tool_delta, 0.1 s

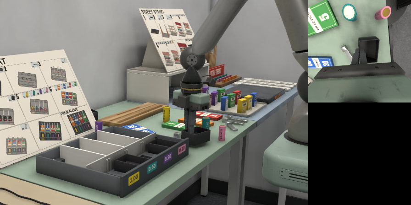R 119 375 1271, 0 100 0, 71 0 -71, 2. Base. Camera 415, 0 22 97, 100 -2 0

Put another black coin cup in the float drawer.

R484503467500500514498
